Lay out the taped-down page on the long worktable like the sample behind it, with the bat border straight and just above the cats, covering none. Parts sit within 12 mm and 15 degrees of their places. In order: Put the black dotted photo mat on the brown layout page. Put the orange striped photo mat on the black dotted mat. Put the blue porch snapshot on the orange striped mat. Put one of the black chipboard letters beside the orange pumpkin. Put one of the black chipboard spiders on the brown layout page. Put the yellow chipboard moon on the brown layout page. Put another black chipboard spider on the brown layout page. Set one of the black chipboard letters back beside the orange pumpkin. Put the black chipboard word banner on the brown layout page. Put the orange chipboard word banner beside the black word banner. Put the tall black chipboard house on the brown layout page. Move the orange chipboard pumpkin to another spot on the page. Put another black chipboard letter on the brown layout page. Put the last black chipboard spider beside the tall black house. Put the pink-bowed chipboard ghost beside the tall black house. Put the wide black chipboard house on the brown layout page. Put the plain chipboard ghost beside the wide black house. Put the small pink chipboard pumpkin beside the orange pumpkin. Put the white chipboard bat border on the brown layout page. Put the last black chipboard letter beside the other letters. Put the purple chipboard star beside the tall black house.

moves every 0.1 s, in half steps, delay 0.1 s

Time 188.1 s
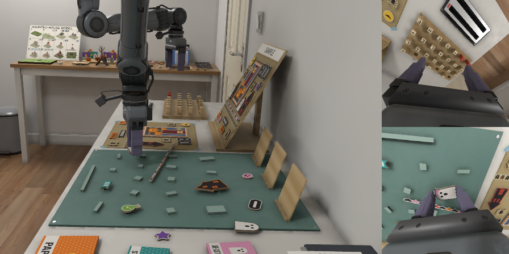C516 R465591501500600500461500592053e476473433 L484556662500600500447500585094e409511611

R503498614500424500500
R503500614500422500500
R503508614500422500500
R503514614500424500500
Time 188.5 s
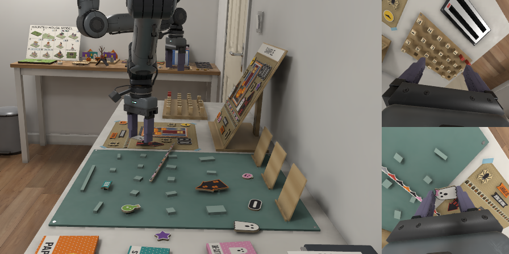C516 R466591526500600500416500554053e480489447 L484556662500600500447500585094e409511611

R504518607499428502500
R504520594499436502500
R502524566500454500500
R500526540500472500500
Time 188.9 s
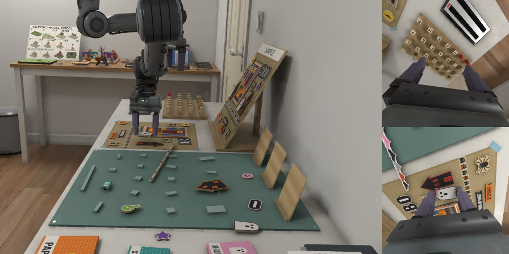C516 R467595549500600500400500504053e483502467 L484556662500600500447500585094e409511611

R500524518502488501500
R500520504
R501514498
R499508497500500500510
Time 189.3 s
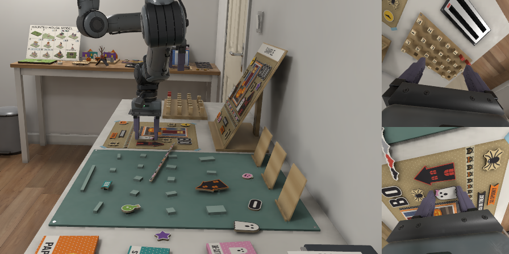C516 R467600552500600500400500495053e485504474 L484556662500600500447500585094e409511611

R498502499500500500506
R500500500
hold
hold
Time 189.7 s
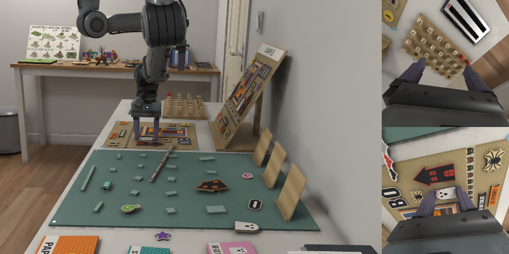C516 R467601552500600500400500495057e485504474 L484556662500600500447500585094e409511611

hold
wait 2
R500492500
R501482498500500500523
R506474487500502500500
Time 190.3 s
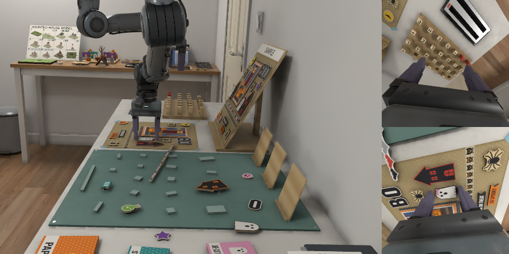C516 R467599552500600500400500495059e485504474 L484556662500600500447500585094e409511611

R516470472500504500500
R531470448500506500500
R541474427500508500500e510462431
R549478411500510500500e515452425
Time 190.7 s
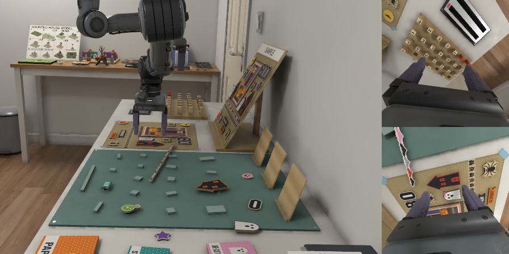C516 R472593543500600500400500499082e484501465 L484556662500600500447500585094e409511611

R556482403500512500500e518444424
R557490401500512500500e522440430
R557496401500512500500e526438439
R556500403500512500500e529436447
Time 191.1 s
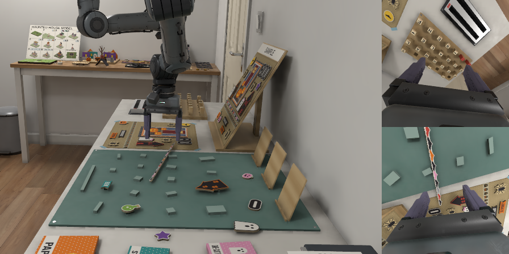C516 R485590519500600501400500509082e490485445 L484556662500600500447500585094e409511611

R555502400500512500500
R555500400500512500500
R557500401498512499500
R558500402498512499500
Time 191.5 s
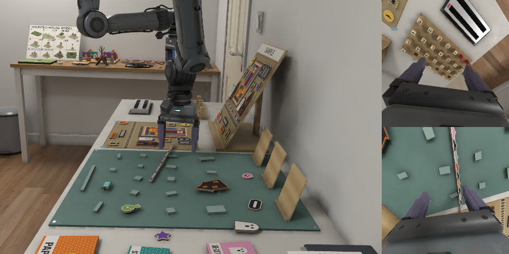C516 R496590500500600500402500518082e495473438 L484556662500600500447500585094e409511611

R556500403500512500500
R555500400500512500500
R556500403500512500500
R550500409500510500500
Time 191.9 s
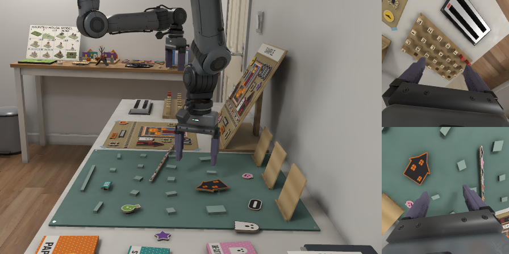C516 R510590475500600500404500528082e503457432 L484556662500600500447500585094e409511611

R546500418500510500500
R534504441500508500500
R520508465500504500500
R507506486
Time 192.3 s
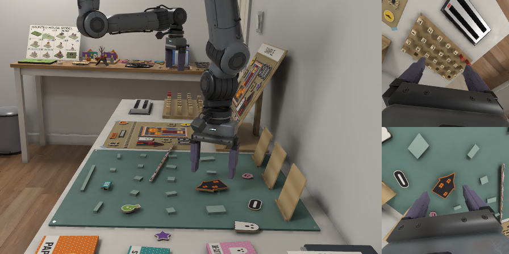C516 R518591461500600500406500533082e505452431 L484556662500600500447500585094e409511611

hold
R500500500
hold
R500502500
R500516500
R498530499
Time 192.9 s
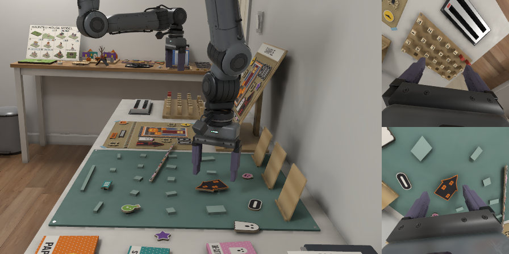C516 R519591461500600500406500533082e505452431 L484556662500600500447500585094e409511611

R497532501
R499526502
R502516501
R500508500
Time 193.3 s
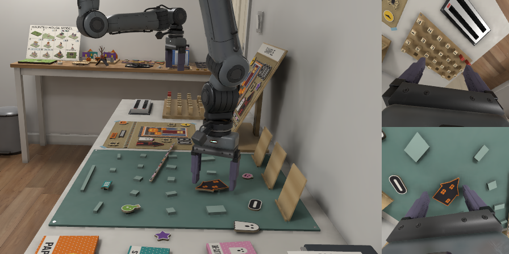C516 R518597461500600500406500533082e502459432 L484556662500600500447500585094e409511611

hold
hold
R503500499500500500482
hold
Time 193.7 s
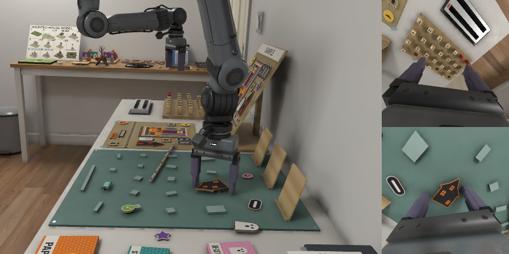C516 R518598461500600500406500533082e501460432 L484556662500600500447500585094e409511611

R500500500
hold
hold
hold
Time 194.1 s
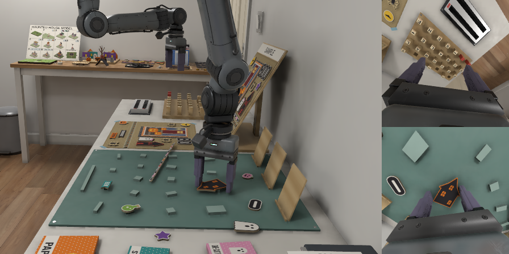C516 R518598461500600500406500533066e501460432 L484556662500600500447500585094e409511611

R500498500
R500488500
R500478500
R500468500
R500464500
